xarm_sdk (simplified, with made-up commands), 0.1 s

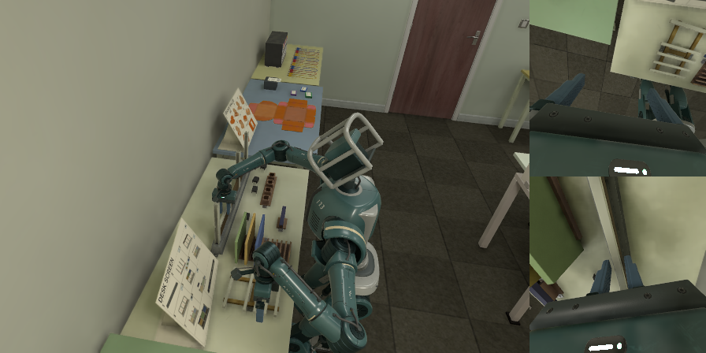R 554 -219 126, 0 0 -100, 100 0 0, 25. L 269 420 353, 0 0 -100, 0 -100 0, 110. Base. Camera 200 1132 1342, 10 -81 -58, -99 -16 5
right.set_servo_cartesian([553.6, -218.6, 126.0, 180.0, 0.2, 89.9])
right.set_gripper_position(191)
left.set_servo_cartesian([269.1, 419.6, 352.7, 180.0, 0.0, 0.1])
left.set_gripper_position(850)
base.move(0.0, 0.0, 0.0)

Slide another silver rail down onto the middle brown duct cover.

right.set_servo_cartesian([553.6, -218.6, 137.0, 180.0, 0.2, 89.9])
base.move(0.0, -0.2, 0.0)
